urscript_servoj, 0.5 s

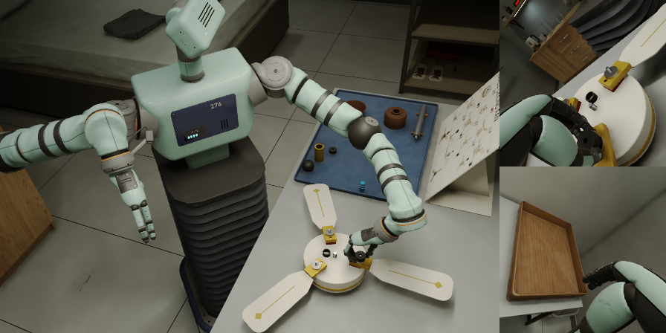R joints 103 83 -61 114 121 -104 89, 470 -240 1231, 0 0 -100, 100 0 0, 81, tips 13 -10 103, 18 89 104, 3 90 105. L joints 62 45 -46 56 142 -115 -60, 534 249 900, 0 0 -100, 43 90 0, 20, tips 14 -23 104, 19 -55 105, 3 -55 105. Torso joints 267. Base. Camera 1167 -215 1938, -71 21 -67, 37 92 -10
servoj([1.7996, 1.4519, -1.0618, 1.9810, 2.1066, -1.8236, 1.5485]) # right
rq_move(0) # right
set_thumb([0.013, -0.010, 0.103]) # right
set_index([0.018, 0.089, 0.104]) # right
set_middle([0.003, 0.090, 0.105]) # right
servoj([1.0880, 0.7892, -0.8014, 0.9702, 2.4855, -2.0069, -1.0447]) # left
rq_move(193) # left
set_thumb([0.014, -0.023, 0.104]) # left
set_index([0.019, -0.055, 0.105]) # left
set_middle([0.003, -0.055, 0.105]) # left
set_torso([0.267])
set_base([0.000, 0.000, 0.0000])

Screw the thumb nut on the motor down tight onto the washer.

servoj([1.8015, 1.4535, -1.0612, 1.9836, 2.1092, -1.8245, 1.5506]) # right
servoj([1.2468, 0.6105, -0.8961, 0.6486, 2.6580, -2.4890, -1.3024]) # left
rq_move(178) # left
set_thumb([0.014, -0.020, 0.104]) # left
set_index([0.019, -0.058, 0.106]) # left
set_middle([0.003, -0.058, 0.105]) # left
set_base([0.000, 0.000, -0.0004])
